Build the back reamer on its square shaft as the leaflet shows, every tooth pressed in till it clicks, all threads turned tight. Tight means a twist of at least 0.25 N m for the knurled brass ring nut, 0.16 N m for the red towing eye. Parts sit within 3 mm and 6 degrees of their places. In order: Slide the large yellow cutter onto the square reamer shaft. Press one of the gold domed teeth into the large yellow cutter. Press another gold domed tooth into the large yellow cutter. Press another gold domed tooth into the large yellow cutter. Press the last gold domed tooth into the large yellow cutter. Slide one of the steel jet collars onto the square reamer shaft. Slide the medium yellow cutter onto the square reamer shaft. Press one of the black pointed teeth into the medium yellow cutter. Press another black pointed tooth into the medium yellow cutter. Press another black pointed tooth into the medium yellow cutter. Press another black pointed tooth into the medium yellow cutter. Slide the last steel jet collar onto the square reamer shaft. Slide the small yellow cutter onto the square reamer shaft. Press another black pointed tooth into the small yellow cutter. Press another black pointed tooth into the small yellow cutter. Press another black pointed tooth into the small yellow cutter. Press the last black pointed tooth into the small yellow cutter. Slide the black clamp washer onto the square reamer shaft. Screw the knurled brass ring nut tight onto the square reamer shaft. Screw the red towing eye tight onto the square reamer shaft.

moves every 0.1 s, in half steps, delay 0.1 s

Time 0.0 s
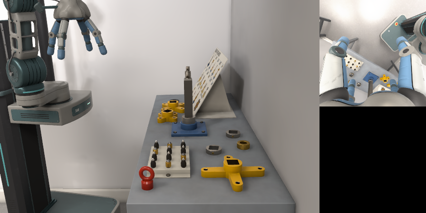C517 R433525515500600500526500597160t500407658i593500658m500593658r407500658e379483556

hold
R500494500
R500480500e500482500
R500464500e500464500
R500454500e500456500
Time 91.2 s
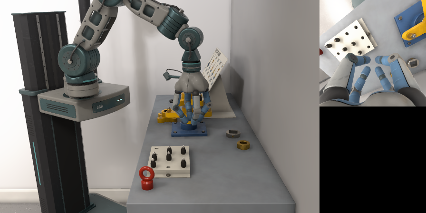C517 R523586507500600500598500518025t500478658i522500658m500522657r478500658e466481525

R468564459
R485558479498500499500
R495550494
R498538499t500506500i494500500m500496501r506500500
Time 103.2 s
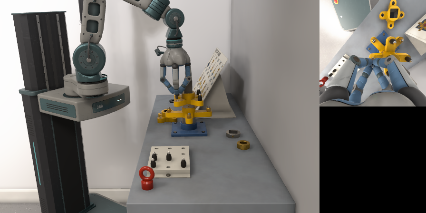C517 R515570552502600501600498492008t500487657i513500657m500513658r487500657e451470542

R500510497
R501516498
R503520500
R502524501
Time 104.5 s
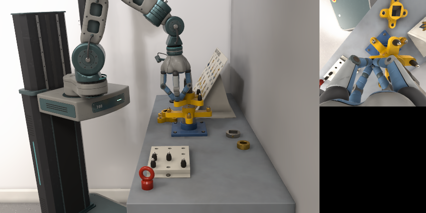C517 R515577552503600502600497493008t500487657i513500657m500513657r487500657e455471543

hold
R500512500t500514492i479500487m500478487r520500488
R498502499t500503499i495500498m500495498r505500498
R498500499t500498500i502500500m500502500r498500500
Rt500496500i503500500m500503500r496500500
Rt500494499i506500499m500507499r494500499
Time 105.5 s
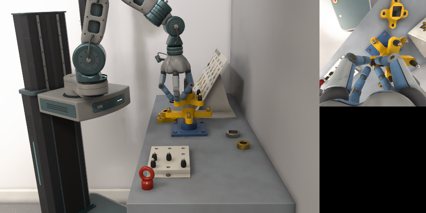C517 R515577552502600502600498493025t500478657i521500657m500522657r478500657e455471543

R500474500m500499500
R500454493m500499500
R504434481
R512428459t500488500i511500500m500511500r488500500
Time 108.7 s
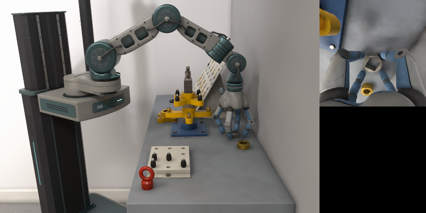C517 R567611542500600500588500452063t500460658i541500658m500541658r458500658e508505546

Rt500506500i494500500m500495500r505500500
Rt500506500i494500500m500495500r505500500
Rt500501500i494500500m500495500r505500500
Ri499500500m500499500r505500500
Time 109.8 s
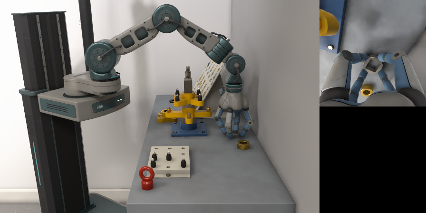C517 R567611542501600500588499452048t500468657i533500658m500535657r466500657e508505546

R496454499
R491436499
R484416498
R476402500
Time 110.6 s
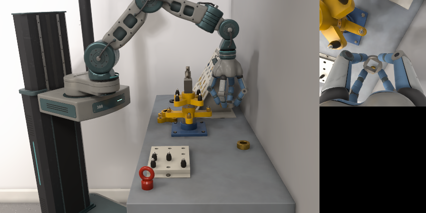C517 R560579543501600500589499454048t500468657i533500658m500535657r466500657e494487546

R453402513499494502500
R452406519500492503500
R448410524500492503500
R441416527500492503500
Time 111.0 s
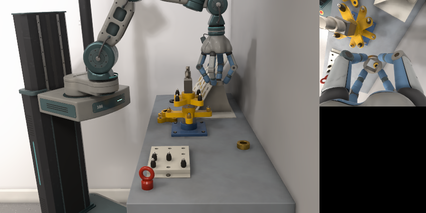C517 R550558546501600500591499459048t500468657i533500658m500535657r466500657e481478547

R437422536499490502500
R432432542499490502500e433480501
R432448550502490501500i477501490m499476490r523501490
R436466550502492501500i477501490m499476490r523501490
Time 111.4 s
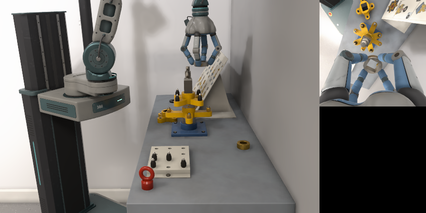C517 R536542554501600499594499465048t500468657i533500658m500535657r466500657e466472548

R450488545500494503500i477501490m499476490r523501490
R467504535i477501490m499476490r523501491
R483514517i477501490m499476490r523501491
R494516505i477502490m499476490r523502491
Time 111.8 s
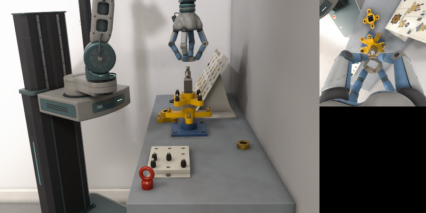C517 R527541562500600500595500468048t500468657i533500658m500535657r466500657e456470548

R499510502i477502490m499476490r523502490
Ri477502490m499476490r523502490
Ri477502490m499476490r523502491
Ri477502490m499476490r523502491
R501502498i477502490m499476490r523502491
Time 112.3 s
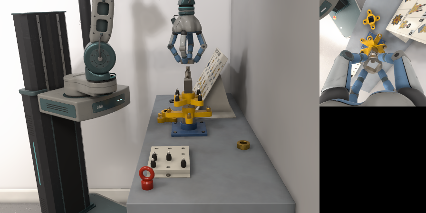C517 R526543562500600500595500468048t500468657i533500658m500535657r466500657e456470548

R501514498i477502490m499476490r523502490
R500528500i477502490m499476490r523502490
R502544501501500498500i477502490m499476490r523502491
R500554500i477502490m499476490r523502491
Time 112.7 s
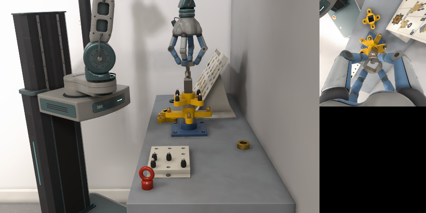C517 R527546562500600500595500468048t500468657i533500658m500535657r466500657e457470548

R500550500i477502490m499476490r523502491
R500538500i477502490m499476490r523502490
R499526502i477502490m499476490r523502490
R498520499i477502490m499476490r523502491
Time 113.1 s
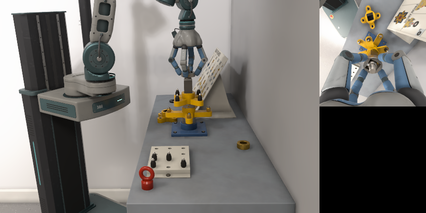C517 R527556562500600500595500468048t500468657i533500658m500535657r466500657e459470548

R498520499i477502490m499476490r523502491
R500526500i477502490m499476490r523502491
R502538501i477503490m499476490r523503491
R500548500i477503490m498476490r523503491
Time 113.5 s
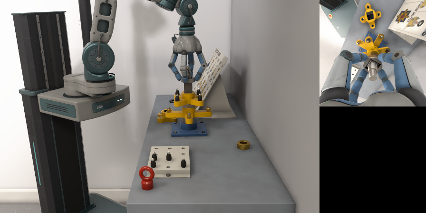C517 R526561562500600500595500468048t500468657i533500658m500535657r466500657e460471548

R500540500i477503490m498476490r523503490
R500526500i477503490m498476490r523503490
R500516500i477503490m498476490r523503491
R500512500i477503490m498476490r523503491
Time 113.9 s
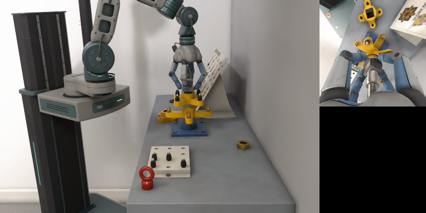C517 R526570563500600500595500468048t500468657i533500658m500535657r466500657e464472549

R501508498i477503490m498476490r523503491
Ri477503490m498476490r523503491
Ri477503490m498476490r523503490
Ri477503490m498476490r523503490
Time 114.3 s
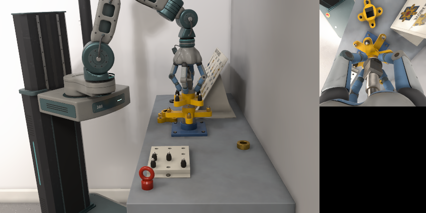C517 R526572562500600500595500468048t500467657i533500658m500535657r466500657e464472549

R502502501t500514495i479503491m498478491r521503492
Rt500506498i490501497m499490497r509501497
R502500501t500499500i501500500m500501500r499500500
Rt500497500i503500500m500503500r497500500
R500500500t500496500i504500500m500504500r496500500
Rt500491500i510500500m500509500r491500500
Rt500491500m500507500
Rt500494500i506500500m500504500r496500500
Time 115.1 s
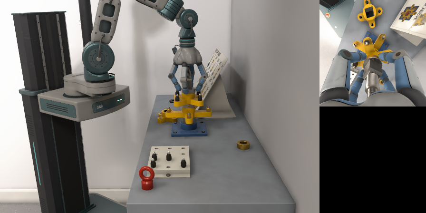C517 R527571563500600500595500468058t500462657i538500658m500539657r461500657e464472549

hold
R500494500
R500480500t500501500
R500460500
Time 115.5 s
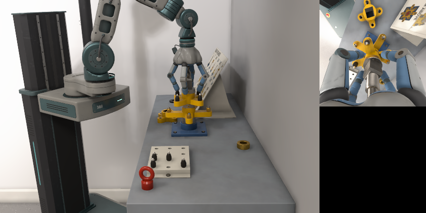C517 R527571563500600500595500468068t500456657i544500658m500544657r456500657e464472549

R500438500
R500422500
R500416500
R494420508t500498500i502500500m500502500r498500500
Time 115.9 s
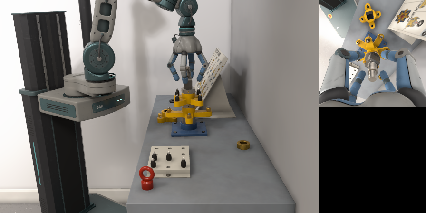C517 R527559563501600500595500468068t500457657i544500658m500544657r456500657e459470548

R480436535499494502500
R466462561499490502500t500498500
R457504577499488502500
R455542579500486500500
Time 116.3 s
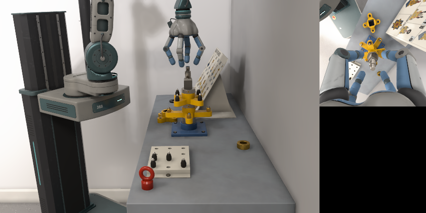C517 R523545569501600500596500472071t500455657i545500658m500545657r455500657e454469549

R456564574500484500500
R459574567502486501500
R466582557502488501500
R469590549502488501500
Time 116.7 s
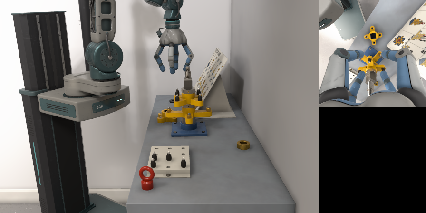C517 R513557585500600499598500482072t500455657i546500658m500545657r455500657e454469552

R475596541502488501500
R478598534502490501500
R484600525501492498500
R488596516501494498500
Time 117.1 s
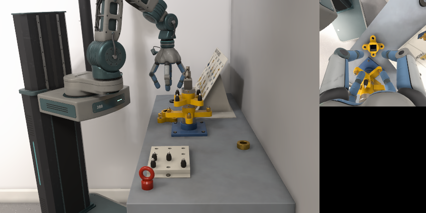C517 R508578595499600500599501490072t500455657i546500658m500545657r455500657e462470559

R493582510e541526535
R498564503e535524527
R498544499
R502526501
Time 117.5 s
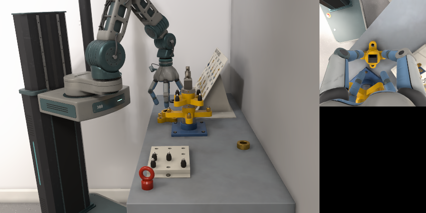C517 R506596597500600499600500493072t500455657i546500658m500545657r455500657e471475568

R500512500
hold
hold
R501516498500498500500
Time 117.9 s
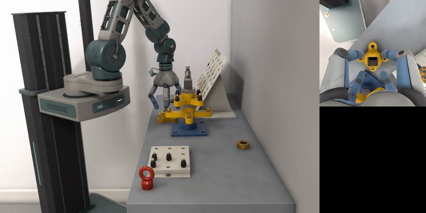C517 R506599597500600500600500493072t500455657i546500658m500545657r455500657e473476570

R500532497
R500534500
R500528500t500505500i494500500m500495500r505500500
R500518500
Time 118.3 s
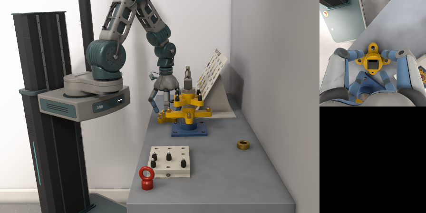C517 R506605597500600500600500493072t500455657i546500658m500545657r455500657e477478573

Rt500505500i494500500m500495500r505500500
Rt500505500i494500500m500495500r505500500
Rt500505500i494500500m500495500r505500500
Rt500505500i494500500m500495500r505500500
